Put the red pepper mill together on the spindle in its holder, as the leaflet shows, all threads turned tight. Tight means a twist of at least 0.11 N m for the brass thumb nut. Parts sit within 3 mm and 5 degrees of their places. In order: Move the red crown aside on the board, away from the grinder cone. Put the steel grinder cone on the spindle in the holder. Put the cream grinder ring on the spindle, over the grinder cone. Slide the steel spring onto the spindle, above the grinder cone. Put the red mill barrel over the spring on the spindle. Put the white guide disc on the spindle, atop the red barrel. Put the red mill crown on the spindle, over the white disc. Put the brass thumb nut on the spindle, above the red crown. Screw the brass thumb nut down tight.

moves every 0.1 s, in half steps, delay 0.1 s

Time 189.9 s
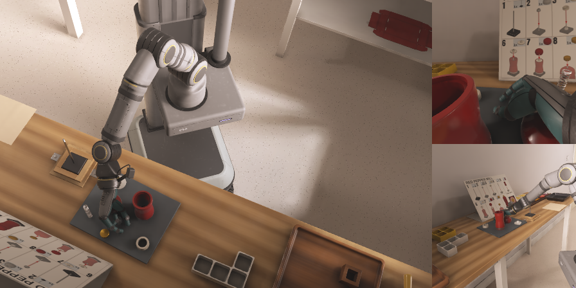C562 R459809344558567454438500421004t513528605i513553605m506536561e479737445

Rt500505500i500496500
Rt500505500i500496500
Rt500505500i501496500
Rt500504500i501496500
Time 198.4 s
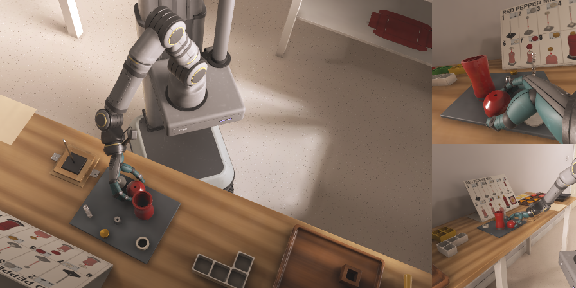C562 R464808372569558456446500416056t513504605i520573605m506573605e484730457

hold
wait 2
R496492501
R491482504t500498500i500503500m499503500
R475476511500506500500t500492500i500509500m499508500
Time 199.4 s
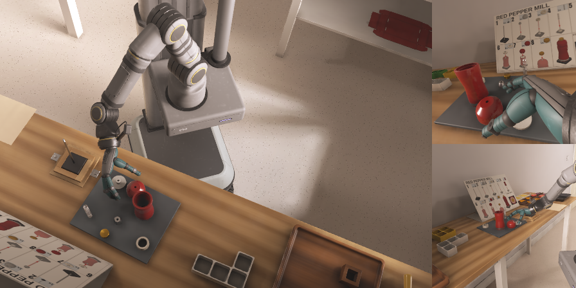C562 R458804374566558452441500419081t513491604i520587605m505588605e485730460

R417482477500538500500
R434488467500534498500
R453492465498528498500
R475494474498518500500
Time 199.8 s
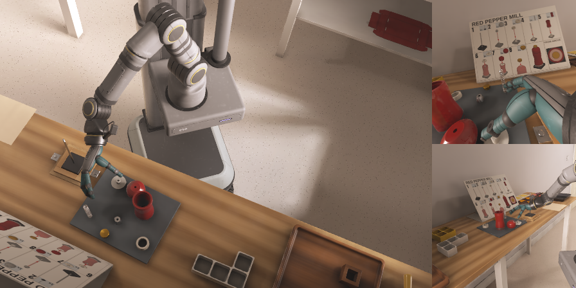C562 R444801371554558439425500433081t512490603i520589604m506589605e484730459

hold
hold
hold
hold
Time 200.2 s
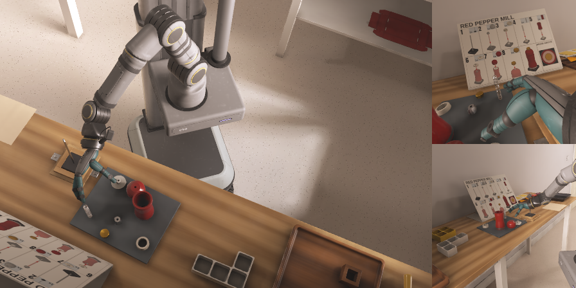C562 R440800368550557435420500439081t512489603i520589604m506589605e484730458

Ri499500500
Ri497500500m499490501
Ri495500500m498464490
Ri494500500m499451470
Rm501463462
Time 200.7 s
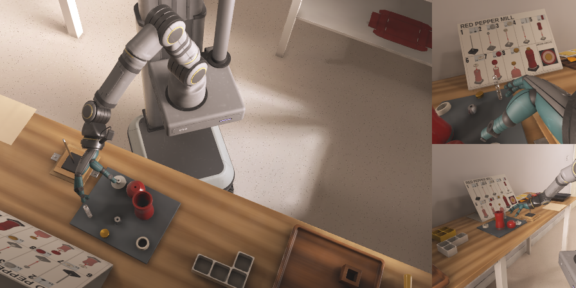C562 R440800368550557435420500439075t513489603i517590604m504564601e484730458

Rm501483471
hold
Rm500498494
Rm500500496
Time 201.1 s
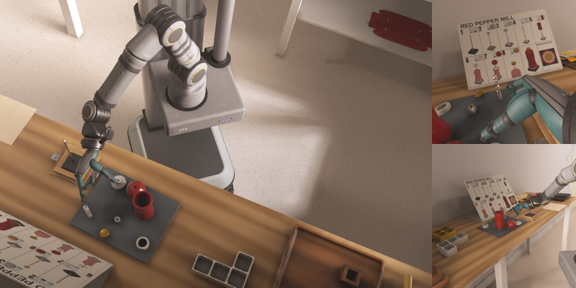C562 R440800368550557435420500439061t513489603i513589604m505536566e484730458

Rt500509501i499495501
Rt500515501i499490501
Rt500515501i500489501
Rt500512500i500487500
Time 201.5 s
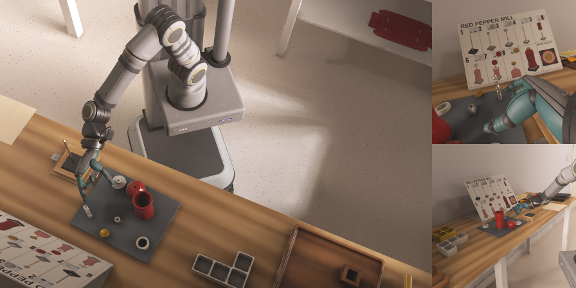C562 R440800368550557435420500439046t513500604i513581605m505537563e484730458

Rt500513500i500487500
Rt500508500i500488500
Rt500505500i500495500
Rt500502500i500495500
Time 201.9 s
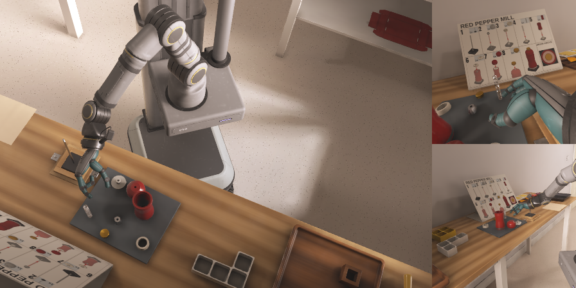C562 R440800368550557435420500439025t513513605i513566605m505537563e484730458

Rt500502500i500496500
Rt500503500
Rt500503500i500497500m500500499
Rt500501500i500499500m501500500
R504502493t500502500i500497500
R515508479t500501500i499500500m500500501
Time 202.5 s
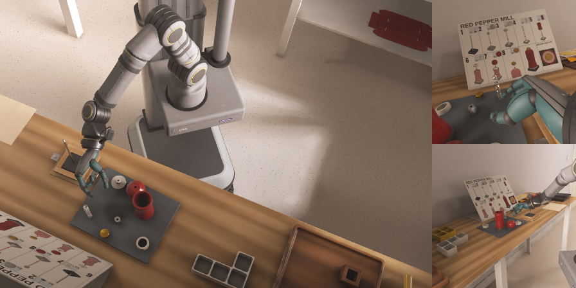C562 R440800368550557435420500439020t513516605i513562605m505537562e484730458

R530516459i500501500
R546522439i500501500
R555528426502500500500e488512471
R561532421
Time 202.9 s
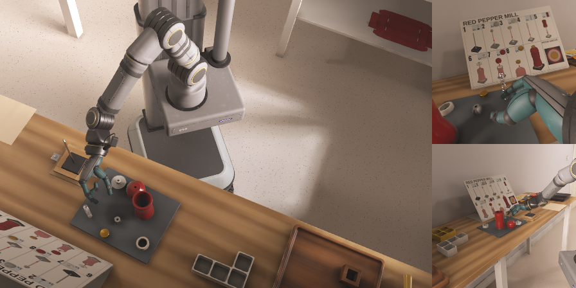C562 R444802362550557435420500439019t513517605i513562605m505537563e483731456

R552534434
R534534456
R517528479
R504518493
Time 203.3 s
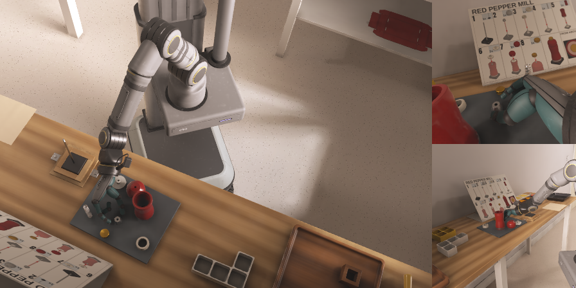C562 R453808350550558435421500439019t513517605i513562605m505537563e481734450

hold
hold
Rt499505500i500495500
R500502500
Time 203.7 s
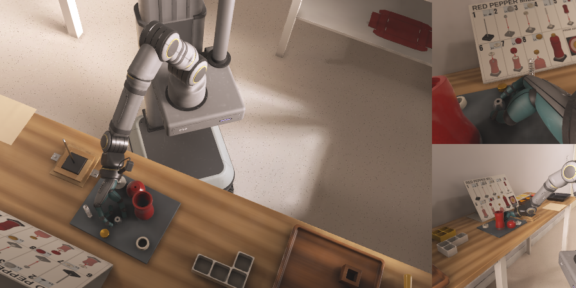C562 R454810350550557435421500439019t514517605i513561605m505537563e481735448

Rt499505500
Rt499505500i500495500
Rt499505500i500495500
Rt499505500i500494500
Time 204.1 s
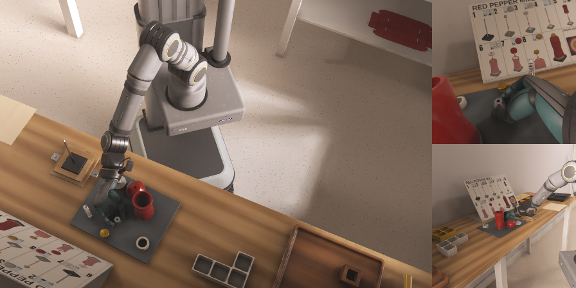C562 R454810350550557435421500439012t514522605i513557606m505537563e481735448

Rt499502499i500497499m500500499
Rt499505498i500494498m500500498
Rm500500497
Rt499506499i500494499
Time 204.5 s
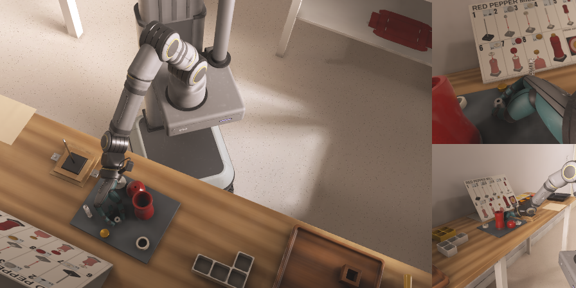C562 R454810350550557435421500439010t514523605i513555605m505537562e481735448

Ri500494499m500500497
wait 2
Rm500500498
R500496500
R500482500
R498456502
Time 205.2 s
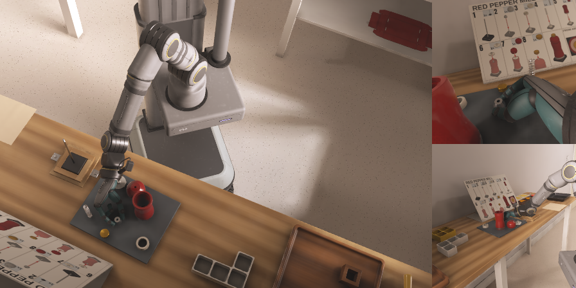C562 R454810350550557435421500439010t513524605i513555606m505537557e481734448

R493424505t501505499
R483400513
R466390523500496500500
R447392537500494500500
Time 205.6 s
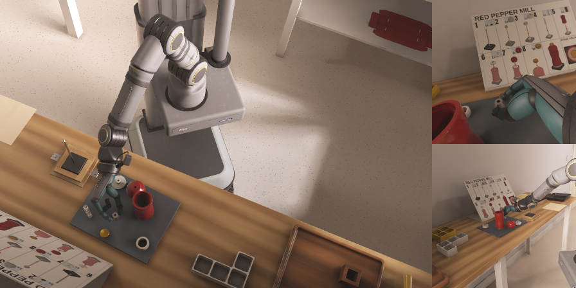C562 R453799350550558435421500439010t513524605i513555606m505537557e484732453

R431404550500490500500
R421420562500488500500
R412434573500488500500
R409446578502488500500
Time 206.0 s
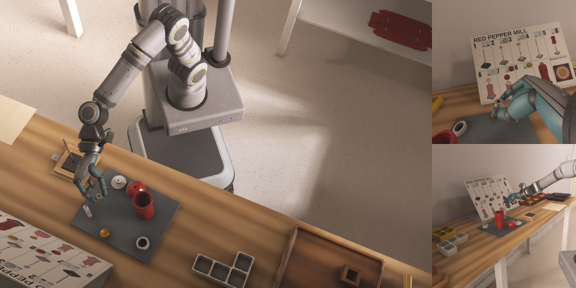C562 R442782358553557437424499435010t513524605i513555606m505537557e486729459

R408452582502486498500
R409458584500486500500
R411460587500486500500
R421464581500490500500
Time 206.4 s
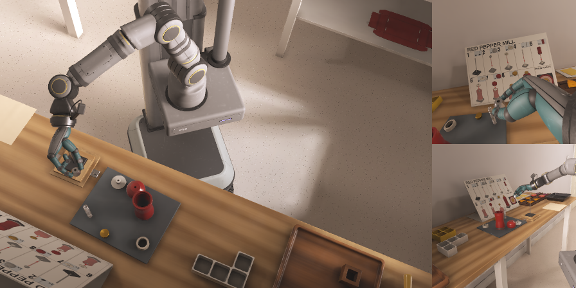C562 R427773372557558442429500430010t513524605i513555606m505537557e481731460

R437470570
R458478550
R479488528
hold
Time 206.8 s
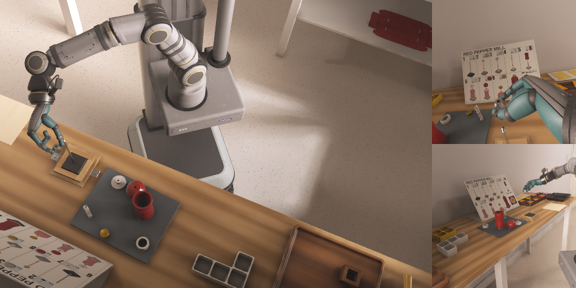C562 R415768385560558445432500427010t513524605i513555606m505537557e475733461

hold
hold
R507500508
R513502517498500500500
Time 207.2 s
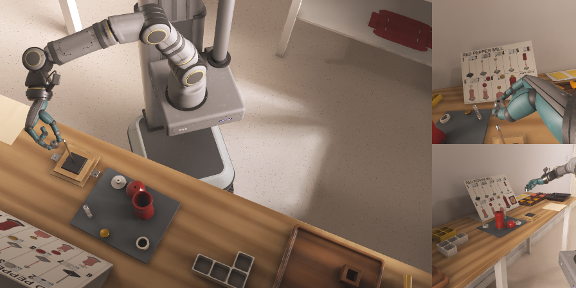C562 R414767387560558445432500427010t513524605i513555606m505537557e475733461

R520502529
R524504532497498497500
R519508525
R510516512
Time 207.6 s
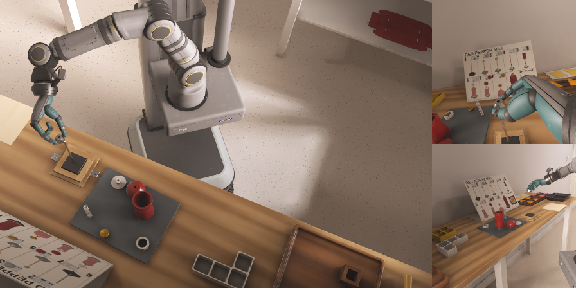C562 R417768392561556444432499426010t513524605i513555606m505537557e479731464

R503524503
R500534498502500500500
R500554498
R500572498
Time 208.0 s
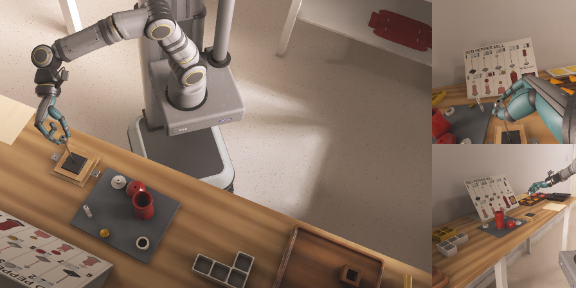C562 R418772393561556444432500426010t513524605i513555606m505537557e478731464

R500590498
R500598500
R500602500
R500602500
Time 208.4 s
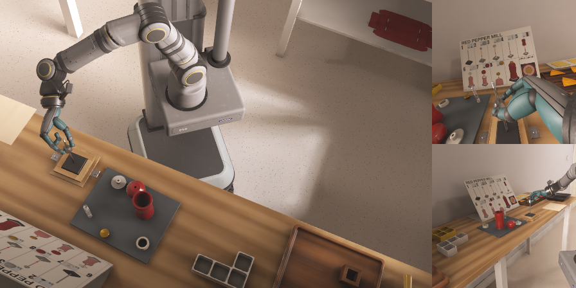C562 R418787393561556444433500426010t513524605i513555606m505537557e475733462

R500594498e463522492
R500580498
R500558498
R502536498t500504499i500496499
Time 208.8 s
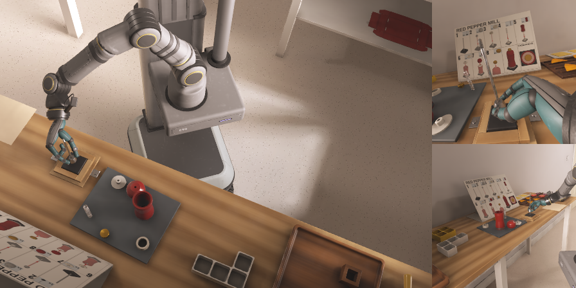C562 R418804393561556444432500426010t513524605i513555606m505537557e467737460

R502520498t500501500i500499500
R500510500t500499500i500501500
Rt500499500i500501500
Rt500498500i500502500
